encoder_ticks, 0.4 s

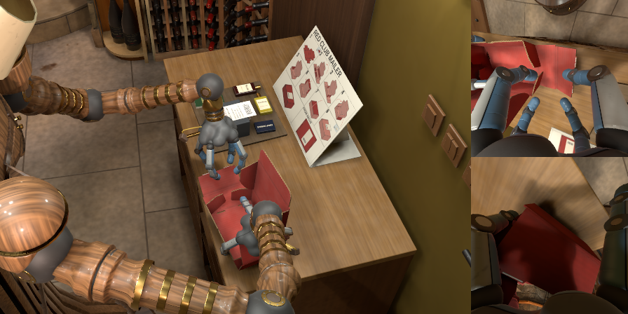R joints 42 85 -120 107 79 -46 -105, 609 -98 855, 4 29 -96, -99 12 0, 160, tips 0 -90 179, 142 0 161, -1 90 179, -142 0 162. L joints 58 39 -76 109 59 -101 -7, 614 172 914, 0 -34 -94, -70 68 -24, 75, tips 0 49 179, 46 0 179, 0 -45 179, -48 0 179. Torso joints 411. Base. Camera 224 -901 2329, 24 59 -77, 93 -38 0
2521,3010,678,3265,2947,1519,853,160,0,-90,179,142,0,161,-1,90,179,-142,0,162,2703,2497,1180,3285,2717,899,1972,75,0,49,179,46,0,179,0,-45,179,-48,0,179,411,0,0,2048

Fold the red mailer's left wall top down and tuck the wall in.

2520,3009,678,3263,2949,1518,851,157,0,-88,179,144,0,159,0,88,179,-144,0,159,2674,2486,1184,3299,2701,899,2020,36,0,27,179,27,0,179,0,-25,179,-28,0,179,411,0,0,2048
